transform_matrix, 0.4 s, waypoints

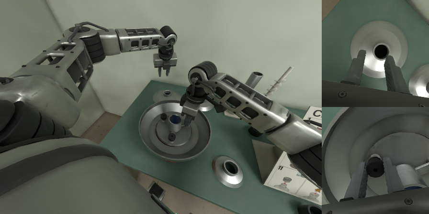R 402 113 135, 0 1 -100, -99 -11 0, 26. L 584 364 190, 25 24 -94, 70 -71 1, 32. Base. Head 35 45. Camera 107 47 493, 58 41 -71, 57 -82 0
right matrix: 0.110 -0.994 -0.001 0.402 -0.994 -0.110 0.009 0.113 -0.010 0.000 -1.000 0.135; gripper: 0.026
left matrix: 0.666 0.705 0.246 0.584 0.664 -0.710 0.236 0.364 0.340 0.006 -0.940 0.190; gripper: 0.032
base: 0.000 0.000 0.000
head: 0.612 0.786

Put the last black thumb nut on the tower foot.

right matrix: 0.090 -0.996 -0.001 0.402 -0.996 -0.090 0.010 0.111 -0.010 0.001 -1.000 0.135; gripper: 0.036
left matrix: 0.666 0.705 0.246 0.585 0.664 -0.710 0.236 0.363 0.341 0.006 -0.940 0.190
